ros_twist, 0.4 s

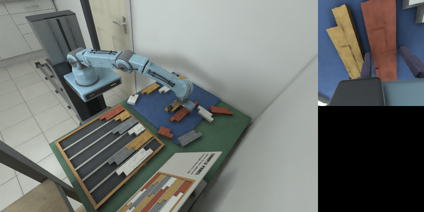R 733 282 32, 0 26 -97, 100 2 0, 60. Camera 1012 -289 700, -43 52 -74, 72 69 7

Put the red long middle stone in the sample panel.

twist: {linear: {x: 0.000, y: 0.000, z: 0.000}, angular: {x: 0.00, y: 0.00, z: 0.00}}
gripper: {position: 0.043}
